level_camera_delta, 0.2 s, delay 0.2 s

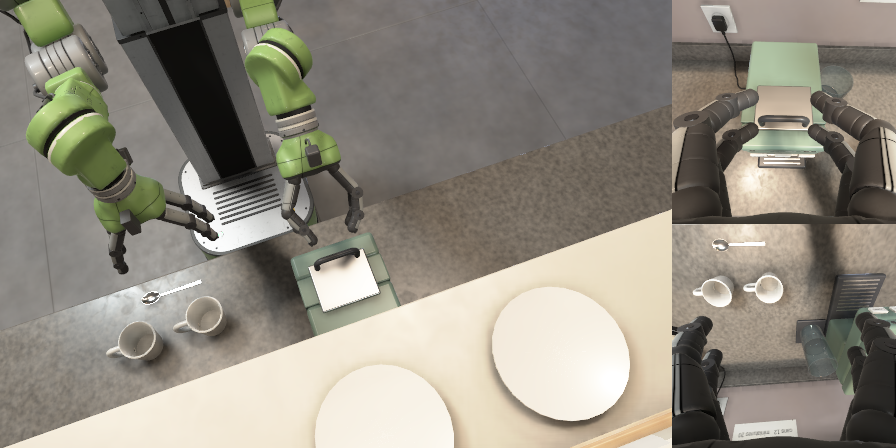R -314 759 321, 11 98 -14, 94 -6 33, 126, tips 18 -74 147, 18 74 147, -18 74 147, -18 -74 147. L -53 745 332, 25 63 -74, -95 0 -32, 47, tips 18 32 146, 18 -31 147, -18 -34 147, -18 33 147. Camera 1088, -5 91 41, 100 6 0

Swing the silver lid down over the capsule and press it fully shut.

R500501499t500500500i500499500m500500500r500500500 L484477545518499506498t500499500i500501500m500502500r500497500
